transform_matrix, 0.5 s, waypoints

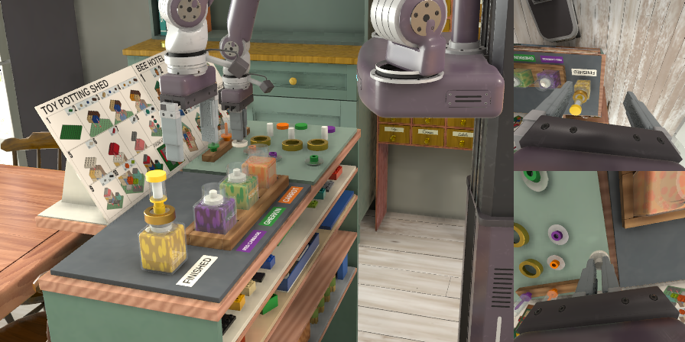R 454 -214 972, 0 0 -100, 21 98 0, 14. L 413 393 1154, 1 0 -100, 34 94 0, 94. Base. Camera 120 1490 1534, 16 -92 -36, -99 -15 -4
right matrix: -0.978 0.210 0.004 0.454 0.210 0.978 -0.003 -0.214 -0.005 -0.002 -1.000 0.972; gripper: 0.014
left matrix: -0.941 0.339 0.007 0.413 0.339 0.941 0.000 0.393 -0.006 0.002 -1.000 1.154; gripper: 0.094
base: 0.000 0.000 0.000

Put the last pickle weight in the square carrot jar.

right matrix: -0.978 0.211 -0.003 0.403 0.211 0.978 0.003 -0.111 0.003 0.003 -1.000 1.030; gripper: 0.009
left matrix: -0.941 0.339 0.008 0.414 0.339 0.941 -0.001 0.393 -0.008 0.002 -1.000 1.154
